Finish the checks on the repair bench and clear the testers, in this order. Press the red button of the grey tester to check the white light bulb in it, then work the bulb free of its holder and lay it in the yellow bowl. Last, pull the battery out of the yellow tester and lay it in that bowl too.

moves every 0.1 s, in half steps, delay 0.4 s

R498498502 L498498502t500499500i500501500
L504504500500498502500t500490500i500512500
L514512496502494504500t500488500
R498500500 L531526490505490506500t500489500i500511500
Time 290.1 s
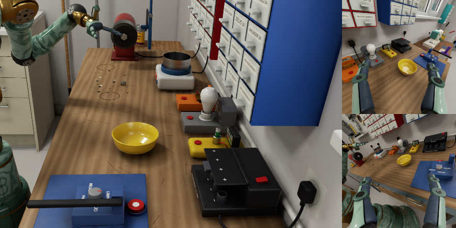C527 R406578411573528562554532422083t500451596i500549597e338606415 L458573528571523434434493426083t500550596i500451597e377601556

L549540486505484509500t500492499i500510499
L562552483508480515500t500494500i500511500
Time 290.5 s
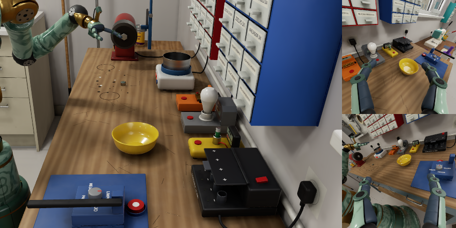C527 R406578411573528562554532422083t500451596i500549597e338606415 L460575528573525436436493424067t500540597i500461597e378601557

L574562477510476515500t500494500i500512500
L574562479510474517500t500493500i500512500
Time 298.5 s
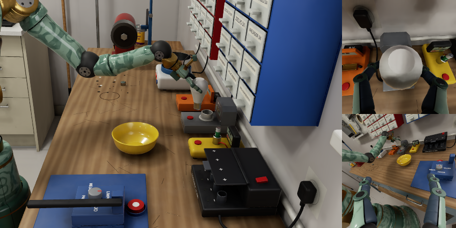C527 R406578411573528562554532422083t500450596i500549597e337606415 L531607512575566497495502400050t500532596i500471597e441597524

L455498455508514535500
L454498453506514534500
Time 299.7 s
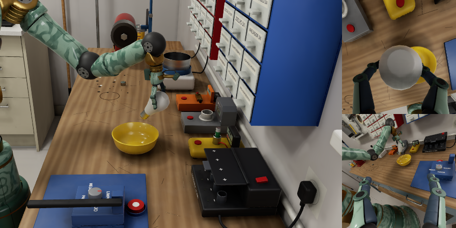C527 R406578410573528562554532422083t500450596i500549597e337606415 L498609480509600498462502407050t500532596i500471597e445592512

L491502493498500502500
hold
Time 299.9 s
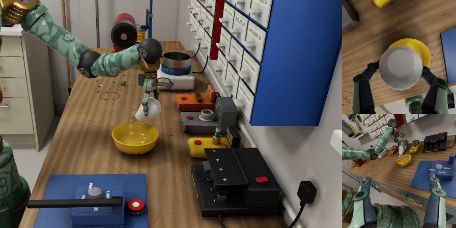C527 R406578411573528562554532422083t500450596i500549597e337606415 L494612476503600499460501408050t500532596i500471597e446592512

L498498502
hold
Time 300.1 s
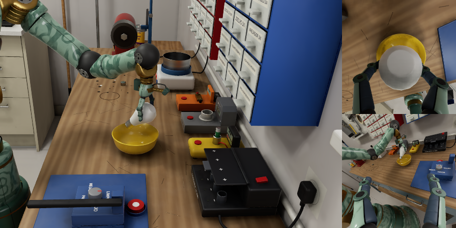C527 R406578411573528562554532422083t500450596i500549597e337606415 L491614473500600501459501409051t500533596i500471597e446592511

hold
L498506502
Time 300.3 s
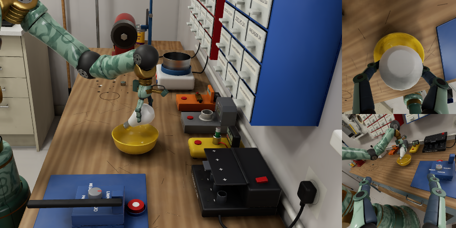C527 R406578411573528562554532422083t500450596i500549597e337606415 L491614472500600500459500409050t500532596i500471597e445592511

L498518502
L498532500
L500542500
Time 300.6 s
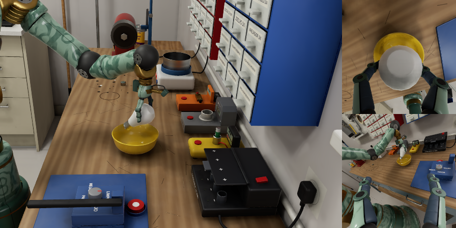C527 R406578411573528562554532422083t500450596i500549597e337606415 L491614472500600500459500409051t500533596i500471597e445592511

L500544500
L498544502
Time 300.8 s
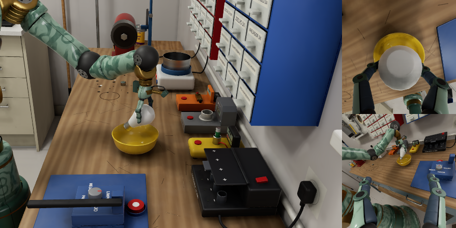C527 R406578411573528562554532422083t500450596i500549597e337606415 L491616472500600500459500409051t500533596i500471597e445593511

L496536502
L496526502
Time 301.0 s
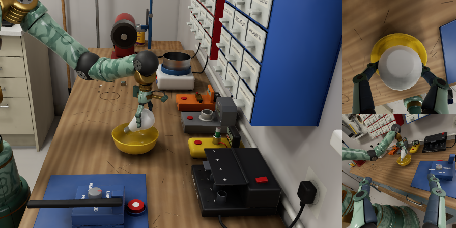C527 R406578411573528562554532422083t500450596i500549597e337606415 L491619472500600500459500409051t500533596i500471597e444593511

L498518502
L498508500
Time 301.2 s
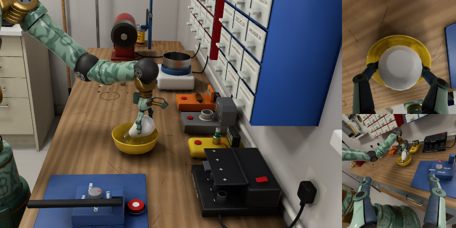C527 R406578411573528562554532422083t500450596i500549597e337606415 L491625472500600500459500409051t500533596i500471597e443594511

L498502500
hold
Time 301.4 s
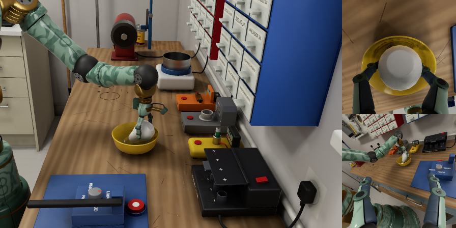C527 R406578411573528562554532422083t500450596i500549597e337606415 L491629472500600500459500409051t500533596i500471597e442596511

hold
Lt500486499i500521495
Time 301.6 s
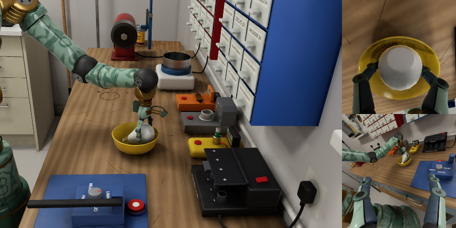C527 R406578411573528562554532422083t500450596i500549597e337606415 L491630472500600500459500409051t500533596i500471597e442596511

L498496502t500495500i500508499
Lt500501500i500499500
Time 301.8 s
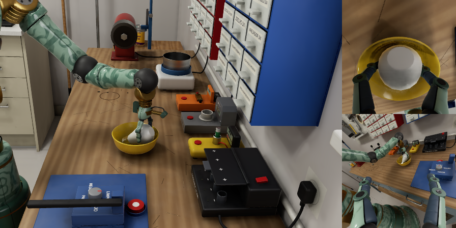C527 R406578411573528562554532422083t500450596i500549597e337606415 L491630472500600500459500409051t500533596i500471597e442596511

L498496500t500503500i500498500
L498494500t500505500i500496500
L498490500t500509500i500490500
L498478502t500506500i500491500
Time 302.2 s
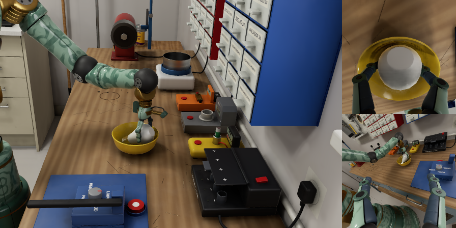C527 R406578411573528562554532422083t500450596i500549597e337606415 L491630472500600500459500409052t500533596i500470596e442596511

L498466502t500503500i500494500
L504458504500500496500t500499500i500499500
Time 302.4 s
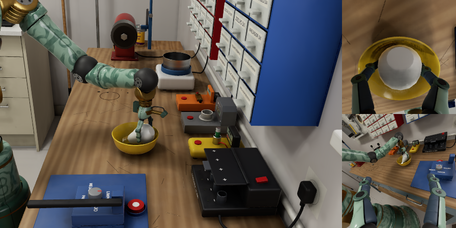C527 R406578411573528562554532422083t500450596i500549597e337606415 L491630472500600500459500409056t500535596i500468596e442596511

L512454503497500490500
L527460503494498483500
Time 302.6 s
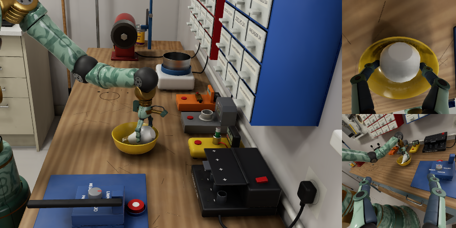C527 R406578411573528562554532422083t500450596i500549597e337606415 L491629472500600500459500409067t500540596i500463597e442596511

L539470506491494477500
L547478507489494471500
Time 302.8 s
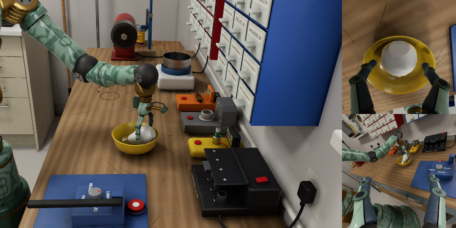C527 R406578411573528562554532422083t500450596i500549597e337606415 L491625472500600500459500409071t500542596i500459597e443595511

L553482508488494467500
L553484508488494467500
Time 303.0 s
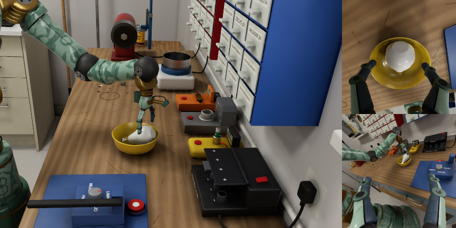C527 R406578411573528562554532422083t500450596i500549597e337606415 L493621472503600499459500409070t500541596i500460597e444594511

L553484506488494467500
L555486506488494467500
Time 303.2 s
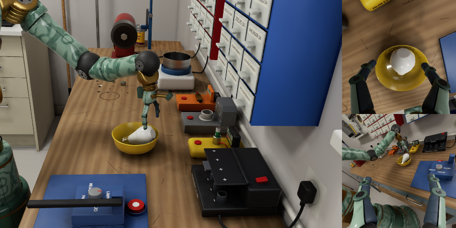C527 R406578411573528562554532422083t500450596i500549597e337606415 L497618472512599496461501408070t500541596i500460597e445593512

L557490507486494467500
L563498509486494467500
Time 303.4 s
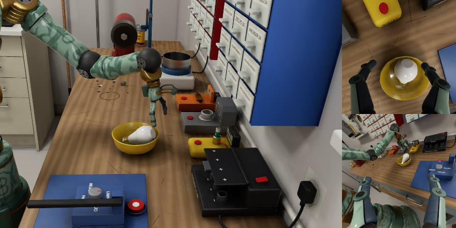C527 R406578411573528562554532422083t500450596i500549597e337606415 L505615473527596491464502407070t500541596i500460597e445593514

L567508508488494467500
L567514506488494469500
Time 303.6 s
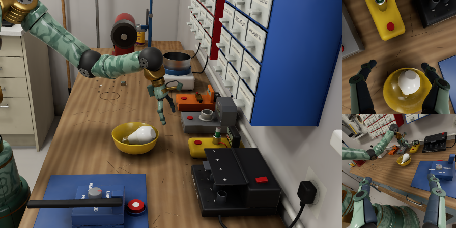C527 R406578411573528562554532422083t500450596i500549597e337606415 L510614474536592489466502406070t500541596i500460597e445592515

L563518505491494471500
L547514505494496479500
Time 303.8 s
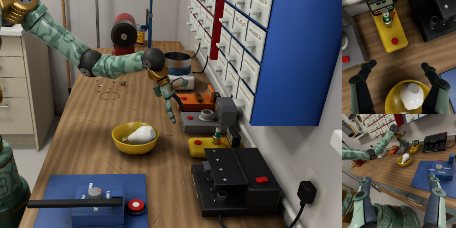C527 R406578411573528562554532422083t500450596i500549597e337606415 L519613475551585484469501405070t500541596i500460597e446592515

L529508503494498487500
L512502503
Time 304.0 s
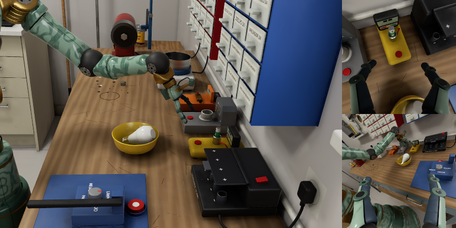C527 R406578411573528562554532422083t500450596i500549597e337606415 L525614475558579483471501404070t500541596i500460597e446592515

hold
hold
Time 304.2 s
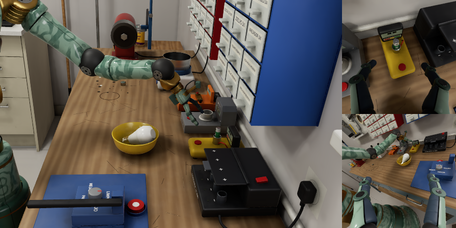C527 R406578411573528562554532422083t500450596i500549597e337606415 L534616476569570481473501404070t500541596i500460597e447590512

hold
hold
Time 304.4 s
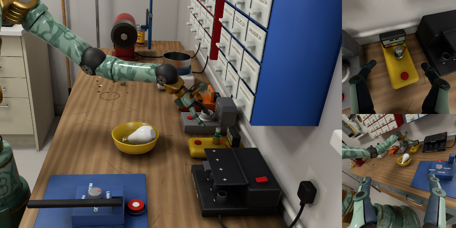C527 R406578411573528562554532422083t500450596i500549597e337606415 L537617476571567481474500404070t500541596i500460597e448589511

R498500500
R498506500e484498488 L496496500e504504504
R498516502e471502479 Le505512506
R496524502e474510481 Le506520503
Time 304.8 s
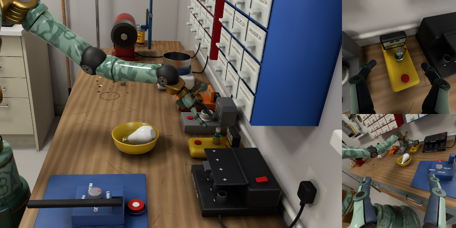C527 R406578411573528562554532422083t500450596i500549597e337606415 L537617476571567481474500404070t500541596i500460597e448589511

R496528500e478516482 Le506524501
R498532500e480520482 Le506528501
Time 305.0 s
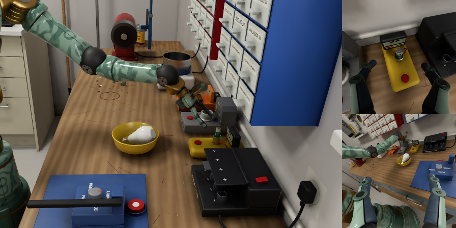C527 R406578410573528562554532422083t500450596i500549597e337606415 L537617476571567481474500404070t500541596i500460597e448589511

R498534502e482522482 Le508530501
R498534502e484522484 Le508530501
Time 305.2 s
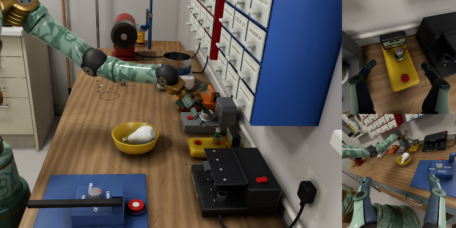C527 R406580411573528562554532422083t500450596i500549597e334606413 L537617476571567481474500404070t500541596i500460597e448590512

R498534500e486522485 Le508526499
R498530500e486518487 Le508522499
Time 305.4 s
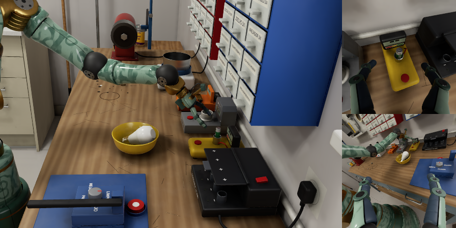C527 R406585411573528562554532422083t500450596i500549597e330609410 L537617476571567481474500404070t500541596i500460597e449595513

R496524502e488512487 L498498502e506518497
R496516502e489506489 L498500502e504512496
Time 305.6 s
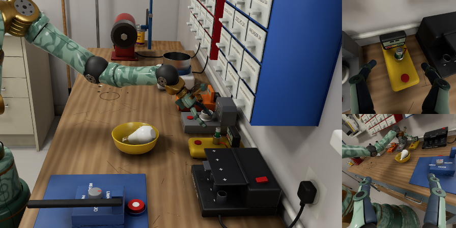C527 R406588411573528562554532422083t500450596i500549597e329611409 L536617476571567481474500404070t500541596i500460597e450597513

R498508502e491498491 Le502506496
Re493494493 L498498500
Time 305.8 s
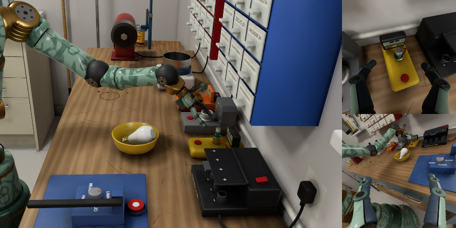C527 R406593410573528562554532422083t500450596i500549597e326614407 L537617476571567481474500403070t500541596i500460597e451601514

hold
hold
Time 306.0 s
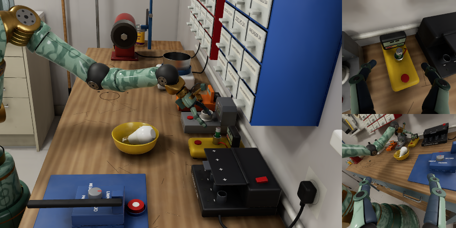C527 R406595411573528562554532422083t500450596i500549597e324615406 L537617476571567481474500404070t500541596i500460597e451603513

hold
L502504500t500488500i500512500
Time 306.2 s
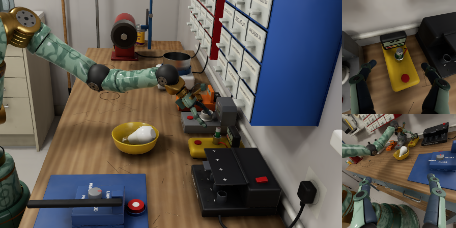C527 R406595411573528562554532422083t500450596i500549597e323614405 L537617476571567481474500404070t500541596i500460597e451603513

L508510499
L516516496500500498500t500489500i500511500
L521522494t500502500i500503500
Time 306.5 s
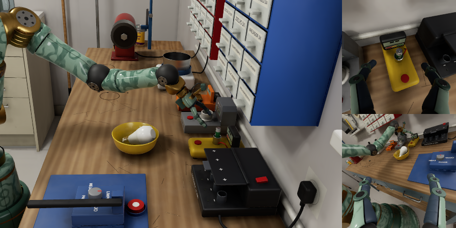C527 R406595411573528562554532422083t500450596i500549597e323614405 L537617476571567481474500404070t500541596i500460597e451603513

L523522493t500496500i500511499
L519518494t500503500i500502500
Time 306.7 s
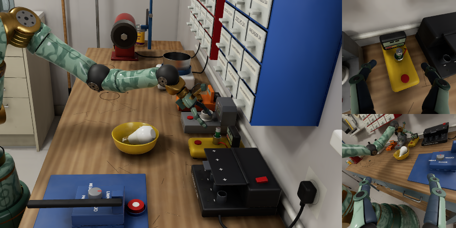C527 R406595411573528562554532422083t500450596i500549597e323614405 L537617476571567481474500404066t500538596i500462597e451603513

L512512497t500499500
L506506499i500498500
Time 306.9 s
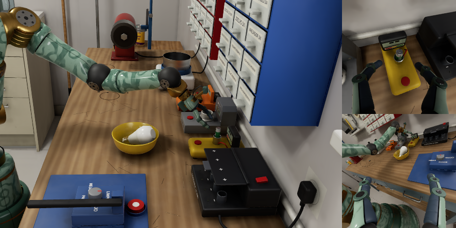C527 R406595411573528562554532422083t500450596i500549597e323614405 L539619476572567481474500404048t500530596i500470597e452602511

L500502500t500497500i500498500
hold
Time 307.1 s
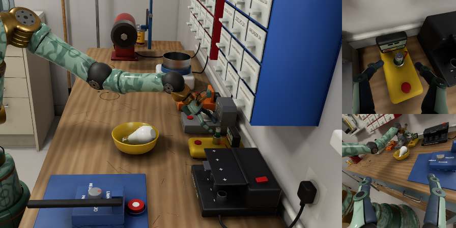C527 R406595411573528562554532422083t500450596i500549597e323614405 L542622475572567481474500404047t500531596i500472597e453600508

hold
hold
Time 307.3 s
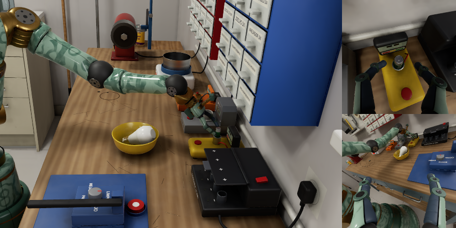C527 R406595411573528562554532422083t500450596i500549597e323614405 L544624474572567481474500404044t500530596i500475597e454598506

L500500502t500494500i500506500
L502502502t500488500i500512500
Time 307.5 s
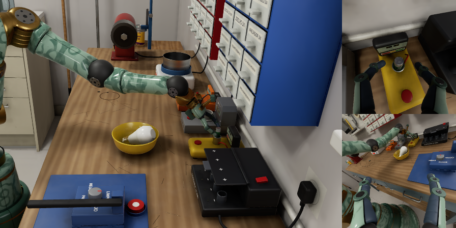C527 R406595411573528562554532422083t500450596i500549597e323614405 L544624474572567481474500404044t500529596i500474597e454597506

L500502500t500488500i500512500
Lt500488500i500512500
Lt500496500i500504500
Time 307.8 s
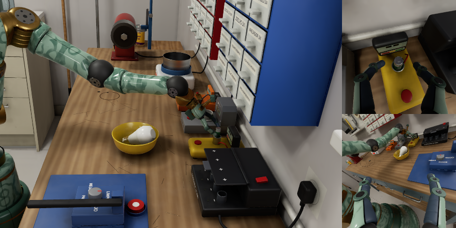C527 R406595411573528562554532422083t500450596i500549597e323614405 L544624474572567481474500404043t500528596i500473597e454597506

Lt500494498i500509497
Lt500498500i500502500
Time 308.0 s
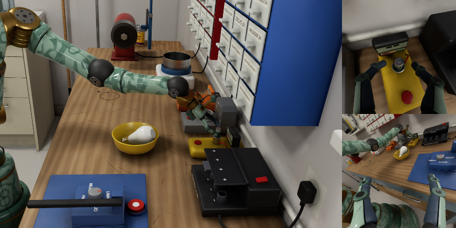C527 R406595411573528562554532422083t500450596i500549597e323614405 L545625474572567481474500404034t500523596i500477597e455596505

Lt500495499i500507498
Lt500492497i500511496
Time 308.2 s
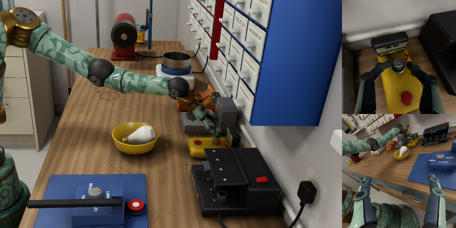C527 R406595411573528562554532422083t500450596i500549597e323614405 L545625474572567481474500404019t500515596i500485597e455596505

L496496502
L496492502t500492497i500512495
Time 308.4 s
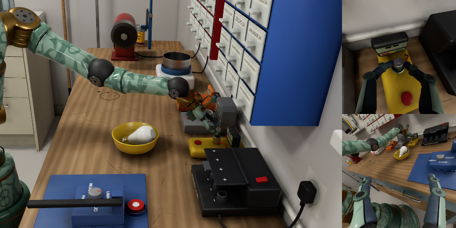C527 R406595411573528562554532422083t500450596i500549597e323614405 L545625474572567481474500404014t500512596i500488596e455596505

L496488502
L496478502
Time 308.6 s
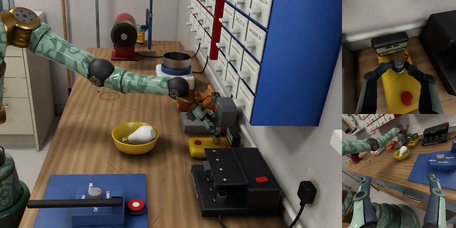C527 R406595411573528562554532422083t500450596i500549597e323614405 L545625474572567481474500404011t500511596i500489596e455596505

L496470502
L486466504
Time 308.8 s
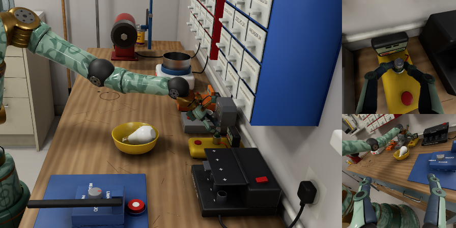C527 R406595411573528562554532422083t500450596i500549597e323614405 L545625474572567481474500404009t500510596i500490596e455596505

L473462507
L451464510500500502500
